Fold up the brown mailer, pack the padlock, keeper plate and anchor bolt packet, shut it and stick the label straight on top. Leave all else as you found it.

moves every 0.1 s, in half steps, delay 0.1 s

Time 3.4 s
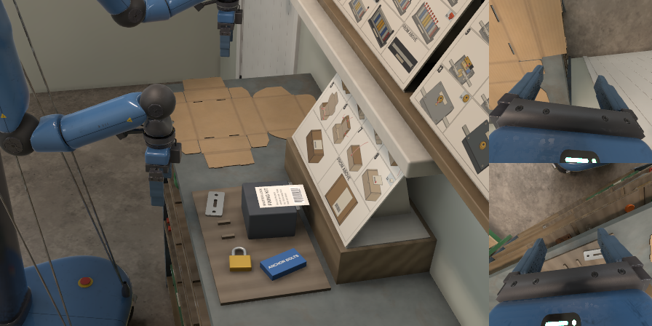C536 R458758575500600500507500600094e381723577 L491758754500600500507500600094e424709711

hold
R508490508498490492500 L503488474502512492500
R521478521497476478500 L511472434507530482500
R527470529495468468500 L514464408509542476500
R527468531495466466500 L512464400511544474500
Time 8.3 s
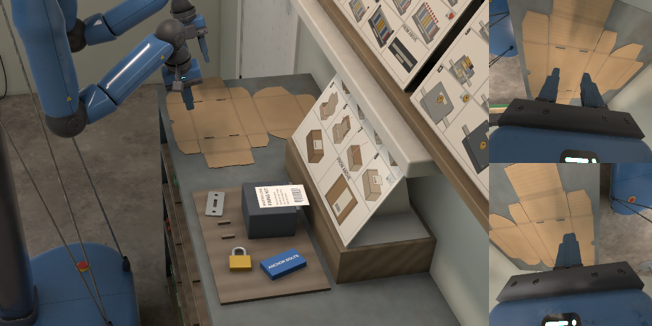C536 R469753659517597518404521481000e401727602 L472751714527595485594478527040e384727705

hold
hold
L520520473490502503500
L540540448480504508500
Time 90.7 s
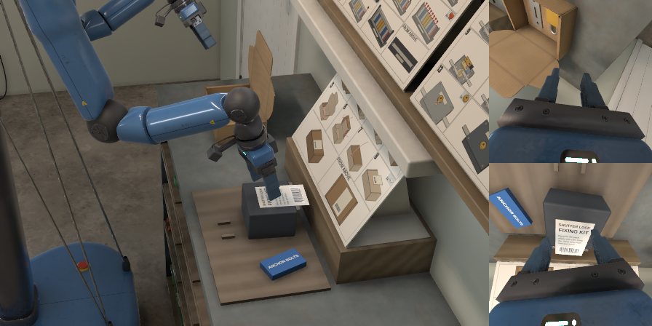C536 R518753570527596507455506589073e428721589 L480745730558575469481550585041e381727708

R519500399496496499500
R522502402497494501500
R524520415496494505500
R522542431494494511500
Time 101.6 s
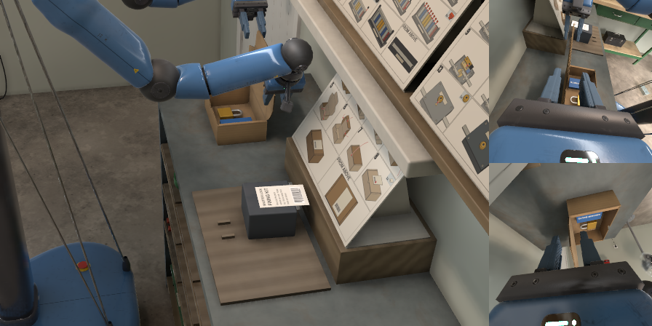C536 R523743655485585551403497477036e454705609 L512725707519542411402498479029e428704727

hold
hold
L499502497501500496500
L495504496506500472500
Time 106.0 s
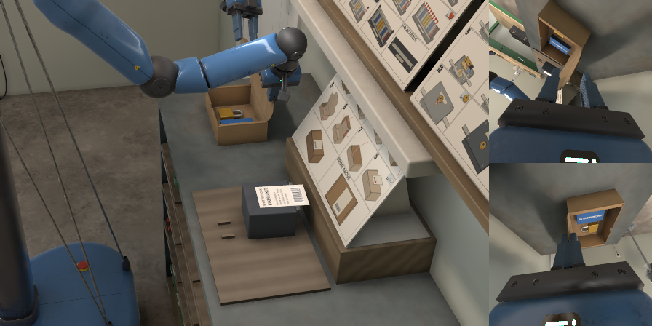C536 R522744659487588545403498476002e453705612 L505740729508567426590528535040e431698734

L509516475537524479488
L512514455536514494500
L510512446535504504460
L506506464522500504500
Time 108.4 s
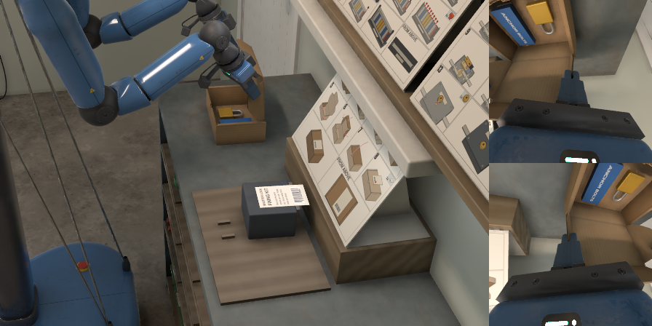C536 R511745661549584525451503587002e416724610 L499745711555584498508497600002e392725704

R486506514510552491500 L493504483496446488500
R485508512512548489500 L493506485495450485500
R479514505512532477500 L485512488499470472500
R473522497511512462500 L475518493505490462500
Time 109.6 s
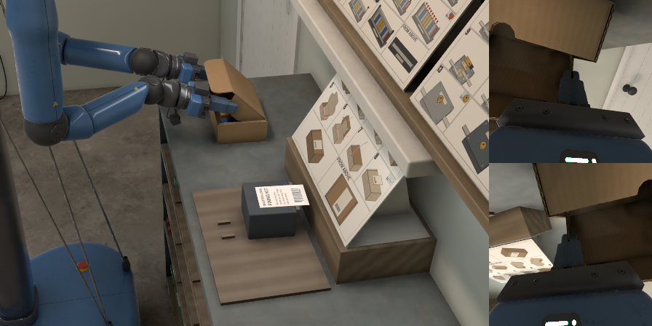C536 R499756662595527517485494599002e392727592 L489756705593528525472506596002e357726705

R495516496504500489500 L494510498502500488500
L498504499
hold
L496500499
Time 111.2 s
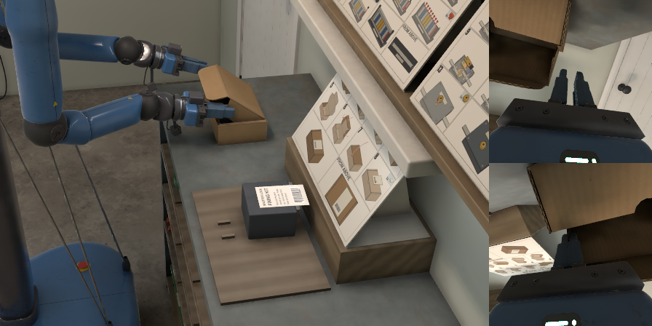C536 R497758662597516518483493598002e392727592 L478754714592534519477508597016e345724701

L511492504493504514500
L516490508490504516496
L531486513483504530500
L545476516476508544500
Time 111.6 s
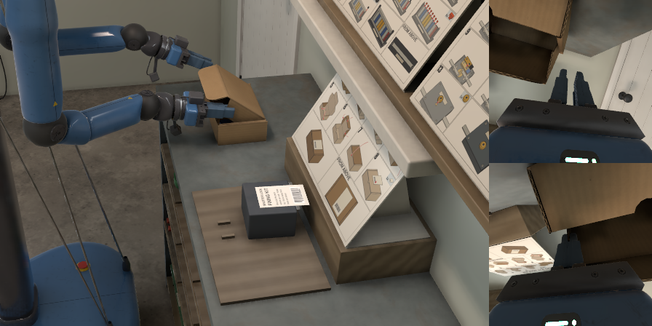C536 R497758662597516518483493598002e392727592 L480752716588544514479511597016e349725700

L553474512474514550500
L560482504481526553500
L564492493493540550500
L563506478509558539497
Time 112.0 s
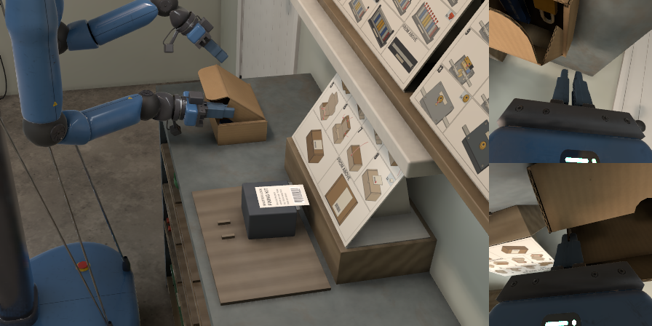C536 R497758662597516518483493598002e392727592 L494748718564577492488520597012e386726706

L561520464522574527488
L560526457525580519500
L558528455526580518500
L558530455526582518500
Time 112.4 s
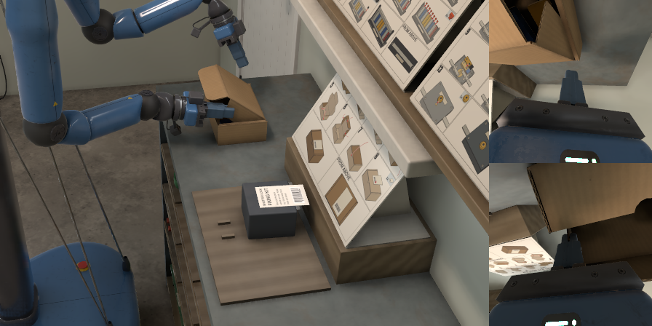C536 R497758662597516518483493598002e392727592 L507752710537590477539507592000e412718709

L554532455526580516500
L543542450523576512500
L530556445518572509500
L517564445515566505500
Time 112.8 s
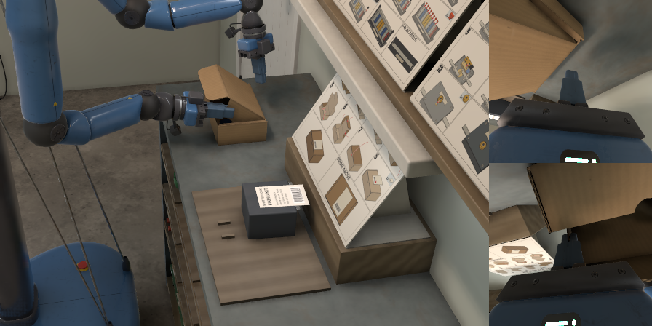C536 R497758662597516518483493598002e392727592 L518761699512597479585501553000e433703705

L507564450512558502500
L494556468506534500500
R501504498499502504518 L488544487
L491526497
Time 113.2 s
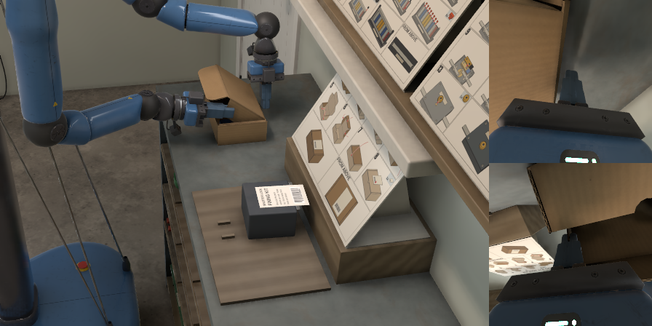C536 R497758662597516518483493598002e392727592 L519773690503598483598501522000e439697701

hold
R501504498499500502500
hold
hold
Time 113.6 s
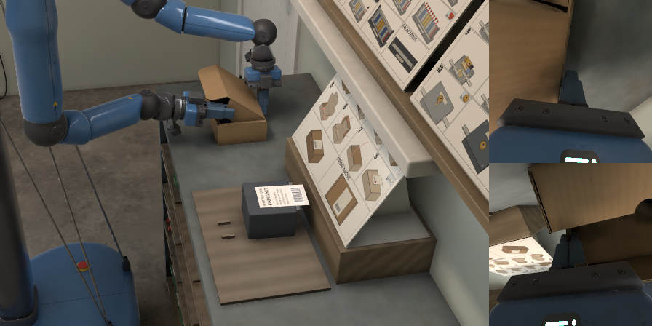C536 R497759662597517517484494598019e392727592 L518776690504598483598500522000e439698701

R492498497
R461492490496498501500
R437486475492494499500
R452484445494494498500
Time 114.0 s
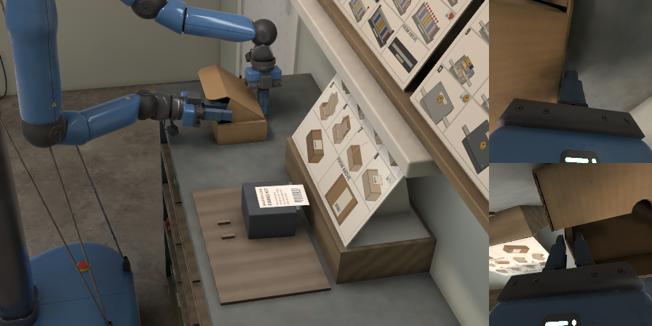C536 R492758660597518518482496598020e387726585 L518776690504598483598500522000e439698701

R481482428493496502512
R496480450480492508500
R500476481468486512500 L500500500
R502474494464484513500
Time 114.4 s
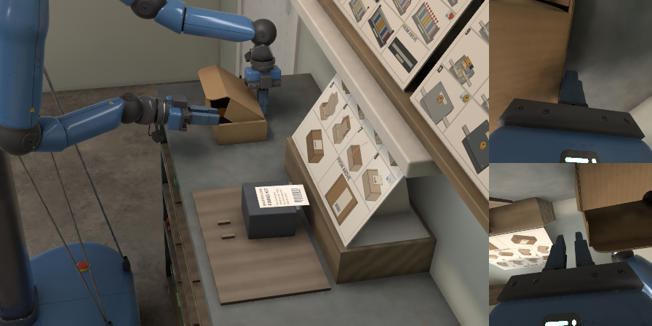C536 R487754649595522521478503597020e379724579 L518776690504598483598500522000e439698701

R503474497461484514519
R501472496459484515500
R501466498456482516500
R500464500455480518500
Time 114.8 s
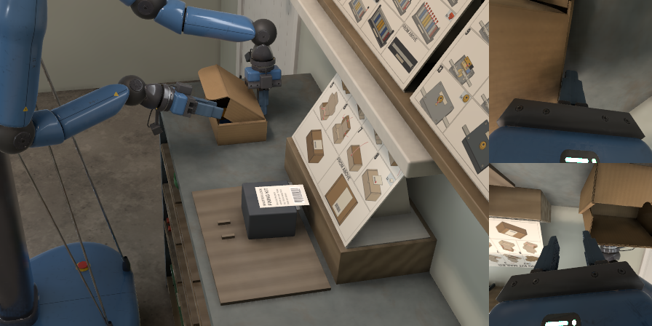C536 R488748648589539523464528589044e377724579 L518776690504598483598500522000e439698701

R502466501457480521506
R504466512467488527500
R505466523482502534500
R504472531514526539500
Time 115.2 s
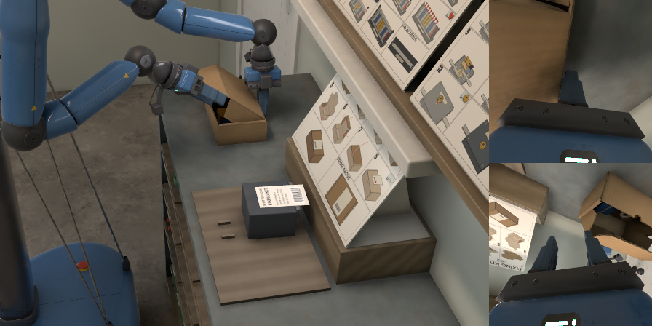C536 R488739649576562519446544572050e388727590 L518776690504598483598500522000e439698701

R506482538547550542500
R506488544559562542500
R507488547562564541500
R506490549562564541500
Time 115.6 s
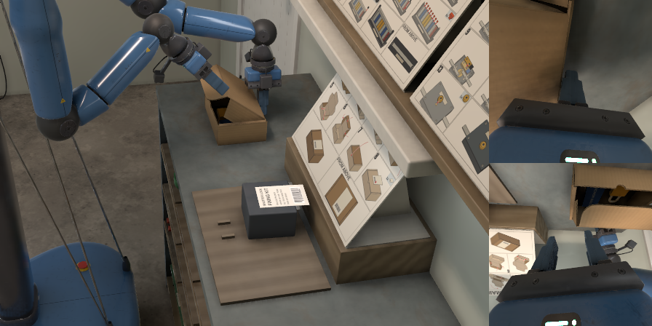C536 R489735658560578518471500596050e402727602 L518776690504598483598500522000e439698701

R505490551562564541500
R505490551562562541500
R505490551564562542500
R505490551564564542500
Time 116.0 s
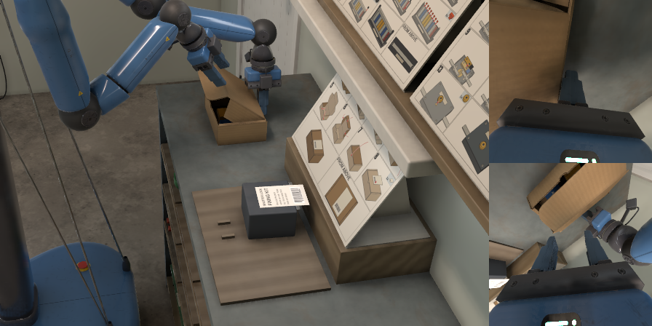C536 R490734668548583529518459589050e409726608 L518776690504598483598500522000e439698701

R506490549562562541500
R506488549563562539500
R505490546561560538500
R502494530540538525500
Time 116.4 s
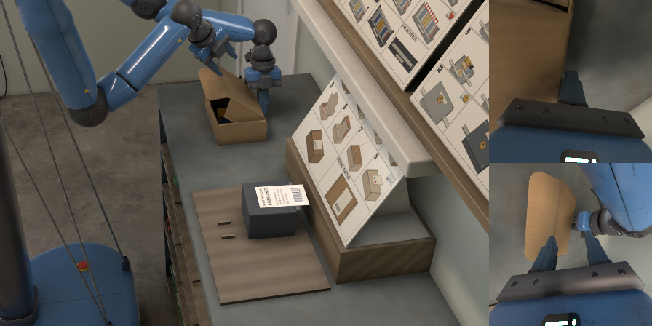C536 R492731681540577550573440534050e413725610 L518776690504598483598500522000e439698701

R500498511514514509500
hold
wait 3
R501500498 L500500500
R503500499 L503500499
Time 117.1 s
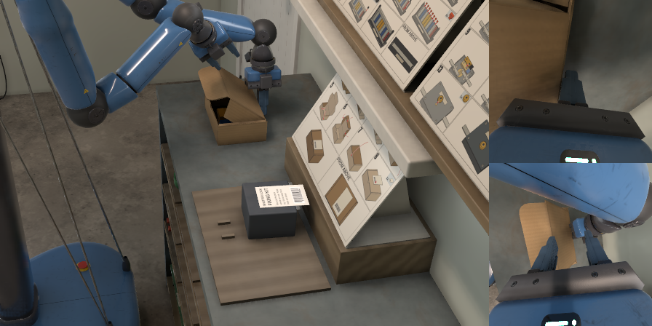C536 R492731684540574554580443518050e412725610 L518776690504598483598500522000e439698701

L503500499
R500500500
hold
hold
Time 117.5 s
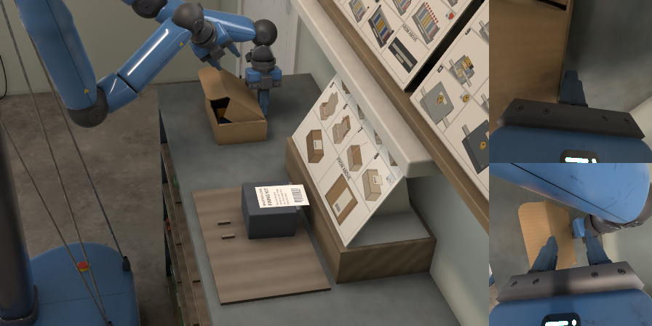C536 R493731683540574554580443518050e412725610 L519776690504598483598500522000e439697701

R490514499
R482530498501500498500
R479534499
R481534500501500498500
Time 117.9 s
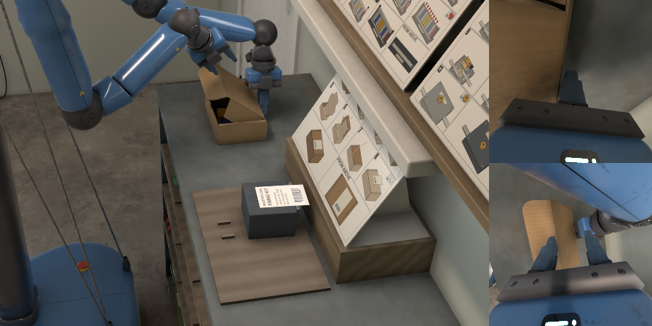C536 R490735683541574554580443518050e410726608 L519776690504598483598500522000e439697701

R485532499501500490500
R492532499504500482500
R502526501507500473500
R509522503508500465495
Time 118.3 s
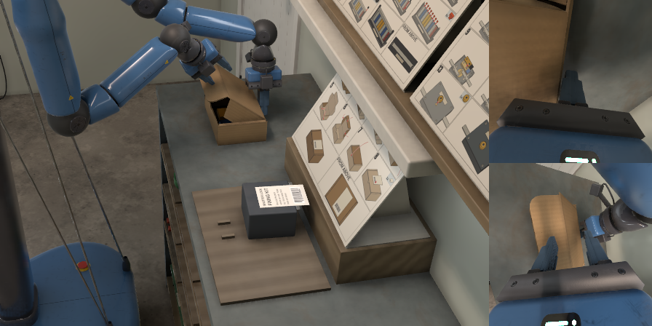C536 R488742683548568556574435517051e403727603 L519776690504598483598500522000e439697701

R508526503508500465500
R504530499507500468488
R504528499505500474500
R506524502504502478484
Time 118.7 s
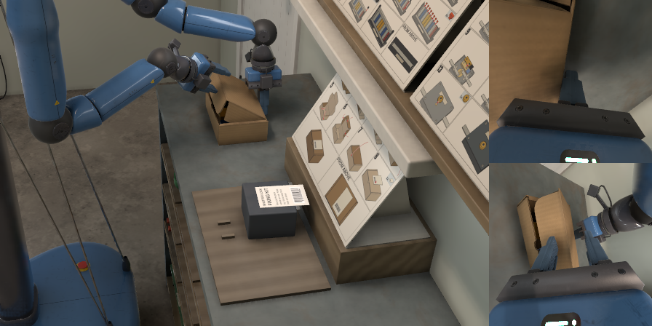C536 R488748683562551559556418513044e394727596 L519776690504598483598500522000e439697701

R506522502504502482500
R500526500502500488500
R496528499
R492532497501500498491
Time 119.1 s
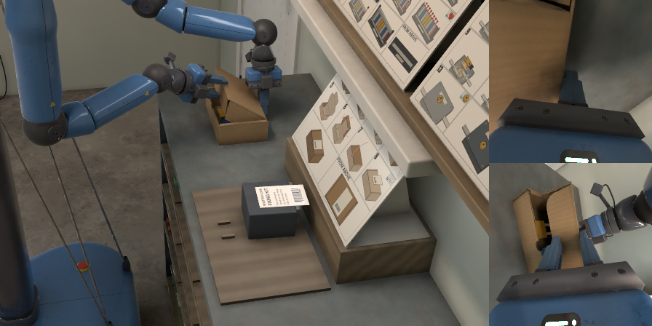C536 R488754683568543560546412510035e391727592 L519776690504598483598500522000e439697701

R488532498501500498500
R486530497
R492518497
hold
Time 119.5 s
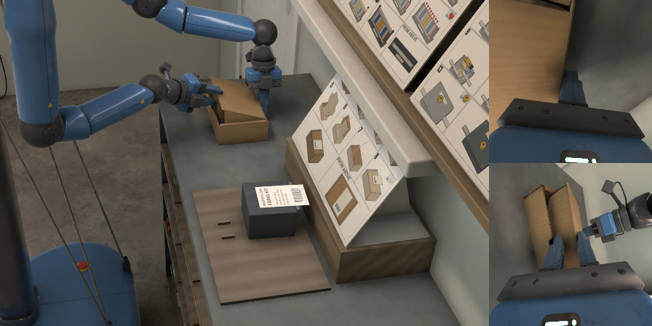C536 R485759683568542560545411510028e389727591 L519776690504598483598500522000e439697701

R500500500
hold
hold
R498500499496500518505
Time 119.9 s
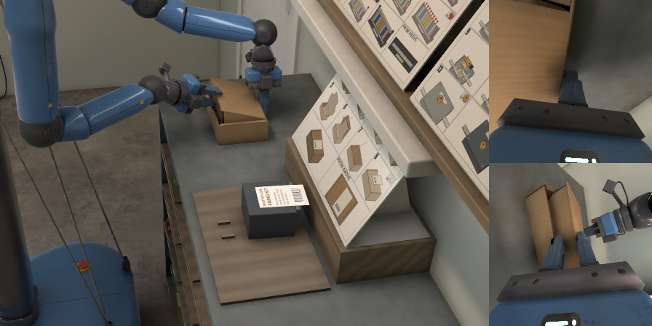C536 R485759683568542560546412510028e389727591 L519776690504598483598500522000e439697701

R494502500491500537515
R489510500492500542500
R487524500492500535500
R488534498494500523500
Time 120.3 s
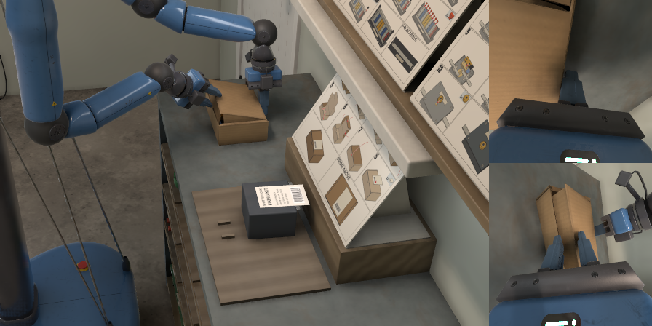C536 R484761682555560557566426514036e392727594 L519776690504598483598500522000e439697701

R492538497498500512500
R496536499498500506500
R496528499499500504500
R498516499
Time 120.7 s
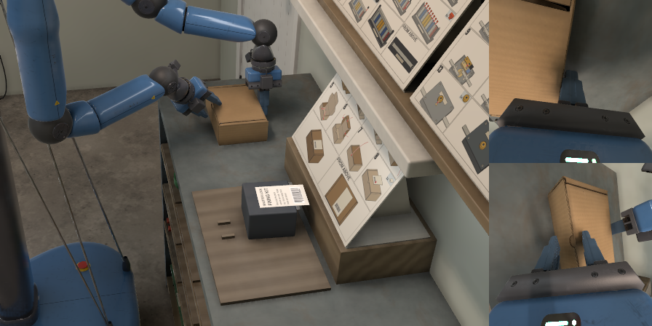C536 R482769682550566556572432516043e394727595 L519776690504598483598500522000e439697701

R498508499
hold
hold
R496464488 L501458509499490497500
